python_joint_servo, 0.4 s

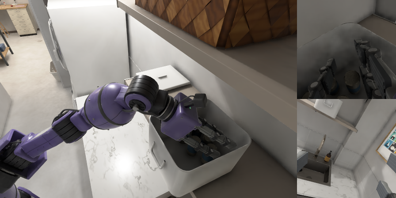R joints 47 76 72 134 -70 92 17, 298 -270 20, 83 55 -8, 55 -78 28, 128. L joints 141 50 -74 21 -105 72 15, 821 336 107, 83 17 -53, 24 -97 5, 42. Torso joints 493. Camera 733 18 476, -26 72 -65, 94 35 1
right.servo_j([0.820, 1.329, 1.255, 2.339, -1.219, 1.605, 0.292])
right.gripper.move(0.128)
left.servo_j([2.467, 0.867, -1.297, 0.360, -1.838, 1.260, 0.268])
left.gripper.move(0.042)
torso.move(0.493)

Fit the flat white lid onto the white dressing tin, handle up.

right.servo_j([0.820, 1.329, 1.256, 2.339, -1.218, 1.606, 0.292])
left.servo_j([2.514, 0.901, -1.325, 0.450, -1.900, 1.189, 0.368])
